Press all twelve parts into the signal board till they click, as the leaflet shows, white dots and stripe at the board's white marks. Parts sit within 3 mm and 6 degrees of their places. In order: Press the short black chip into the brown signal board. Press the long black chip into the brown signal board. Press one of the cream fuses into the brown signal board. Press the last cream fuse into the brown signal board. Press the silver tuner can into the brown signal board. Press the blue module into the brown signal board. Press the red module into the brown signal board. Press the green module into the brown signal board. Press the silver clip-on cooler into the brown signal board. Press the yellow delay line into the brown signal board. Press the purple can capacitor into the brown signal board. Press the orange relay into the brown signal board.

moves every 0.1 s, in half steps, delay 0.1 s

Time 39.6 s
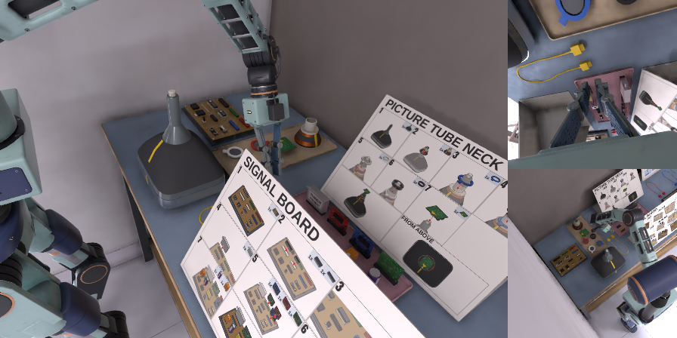C541 R525630403518590461584506553014e468508380

R565500375501500496500e507496429
R565500373e505502429
R564500377501498496500e504508431
R561502378e503514432
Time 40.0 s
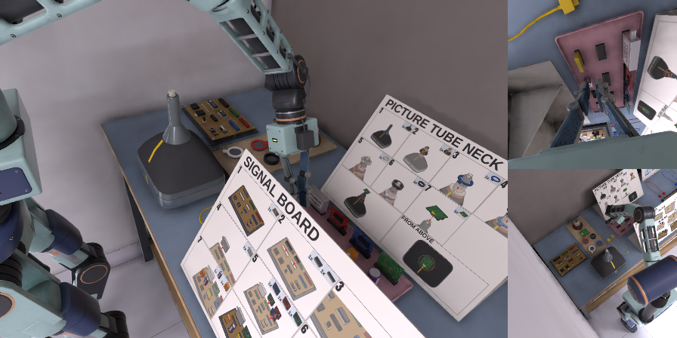C541 R539630375520590462584504554014e470509365

R561502378501500496500e505520438
R565510375e507532438
R561526378501500496500e510546444
R553542400e510556454
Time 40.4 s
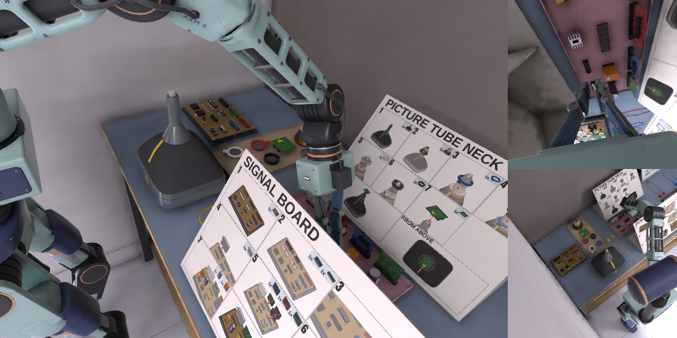C541 R552632349521591463584502554014e471516351

R538550427
R523546458
R512532481
R503514497
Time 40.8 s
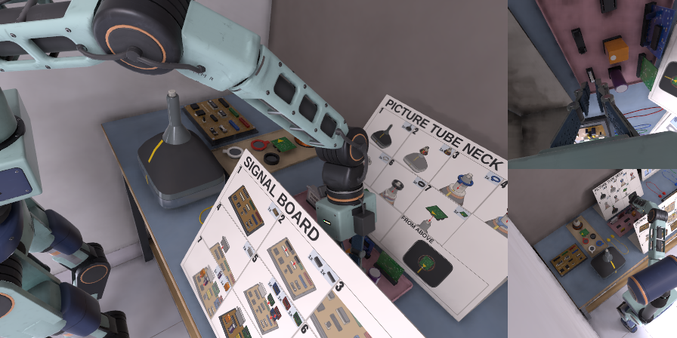C541 R558642337522591463584502554014e473527347

R501504503
hold
hold
R498500499501500498500
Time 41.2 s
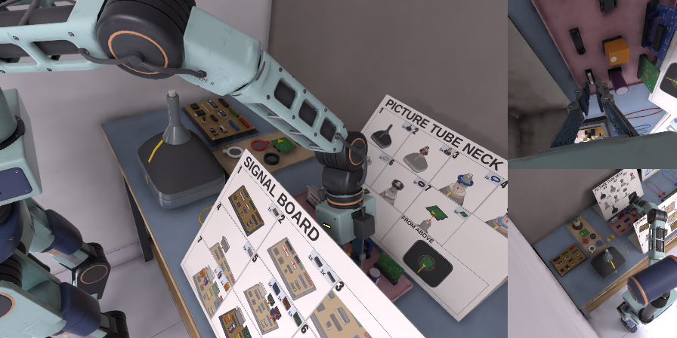C541 R558642337522590463584502554014e473527347

hold
R500500500
R502502501
R499506502
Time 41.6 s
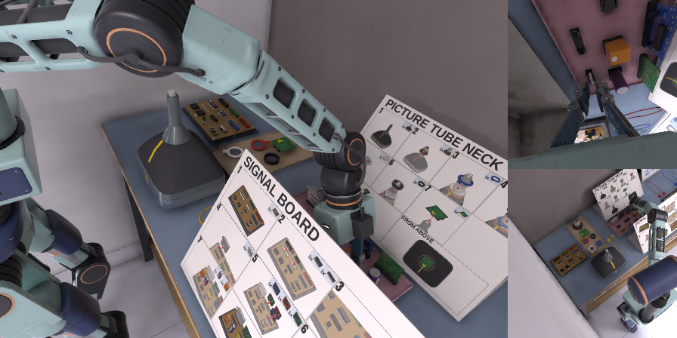C541 R558642337523590464584501554014e473527347

R497512501498502499500
R498516499
R500514500
R500510500
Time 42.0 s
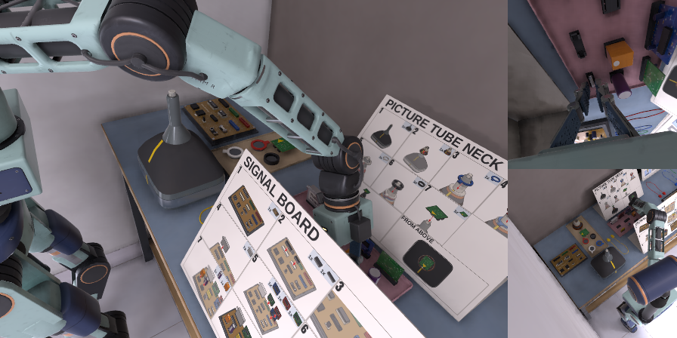C541 R558645337523590463585501553014e474528348

hold
hold
R500500500500500500486
hold
